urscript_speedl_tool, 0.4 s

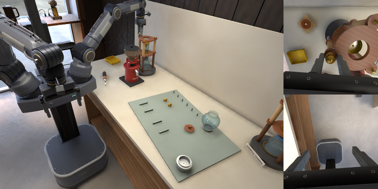R -292 463 511, 0 100 0, -80 0 -60, 110. L 4 449 1475, 2 100 -3, 50 -4 -86, 33. Base. Camera 781, 2 60 80, 100 -4 0

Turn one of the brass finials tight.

speedl(in_tool([0.000, 0.000, 0.000, 0.00, 0.00, 0.00]), a=5) # right
rq_move(0) # right
speedl(in_tool([-0.001, -0.002, 0.000, 0.00, 0.00, -1.96]), a=5) # left
rq_move(178) # left
set_base([0.000, 0.000, 0.000])
